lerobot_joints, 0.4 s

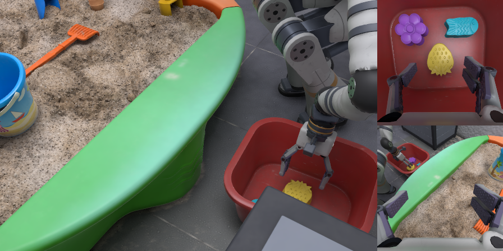R joints 145 69 78 110 133 54 -63, 485 -153 489, 4 75 -66, 100 -4 1, 120. L joints 77 61 58 114 -7 63 157, 186 335 89, 18 21 -96, 74 -67 -1, 92. Torso joints 41. Camera 655 990 1050, -16 -67 -72, -98 22 1
{"right_j1.pos": 144.7, "right_j2.pos": 68.7, "right_j3.pos": 77.7, "right_j4.pos": 110.2, "right_j5.pos": 132.7, "right_j6.pos": 53.6, "right_j7.pos": -63.1, "right_grip.pos": 100, "left_j1.pos": 76.5, "left_j2.pos": 61.3, "left_j3.pos": 57.9, "left_j4.pos": 113.8, "left_j5.pos": -7.5, "left_j6.pos": 63.1, "left_j7.pos": 156.8, "left_grip.pos": 77, "t1.pos": 40.8}

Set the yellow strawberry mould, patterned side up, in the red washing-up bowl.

{"right_j1.pos": 144.7, "right_j2.pos": 68.7, "right_j3.pos": 77.7, "right_j4.pos": 110.3, "right_j5.pos": 132.7, "right_j6.pos": 53.6, "right_j7.pos": -63.0, "right_grip.pos": 100, "left_j1.pos": 82.8, "left_j2.pos": 75.7, "left_j3.pos": 56.1, "left_j4.pos": 135.1, "left_j5.pos": -6.7, "left_j6.pos": 70.2, "left_j7.pos": 148.4, "left_grip.pos": 77, "t1.pos": 40.8}
